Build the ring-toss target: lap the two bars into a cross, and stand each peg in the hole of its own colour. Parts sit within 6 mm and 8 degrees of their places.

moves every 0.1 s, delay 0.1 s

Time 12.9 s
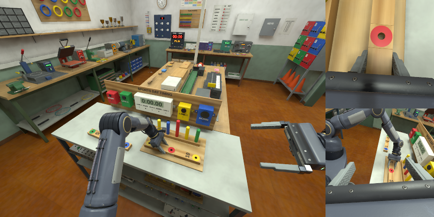C536 R567575312412535530520470593110e581540227 L503677380553582480465500406050e454577335

L489469497500496500500
L472470495501491499500
L455482491500485499500
L445492490499481499500
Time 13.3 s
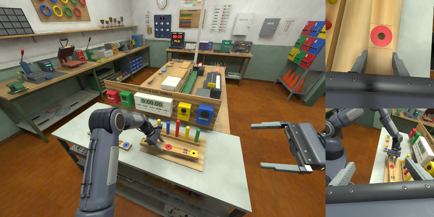C536 R567575312411535530520470593110e580540227 L494667378555582486474501403050e449569330

L444496491499481499500
L442499491500481500500
L442499490500481500500
L446499492500481499500
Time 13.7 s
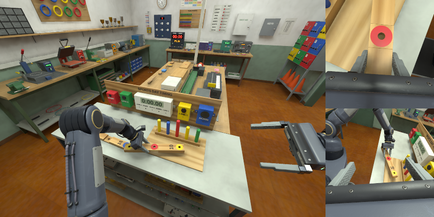C536 R567575312412535530520470593110e581540227 L471666375557582501502500400050e436561322

L449499494500481499500
L452499497500481500500
L456498500500481500500
L460498503500480500500
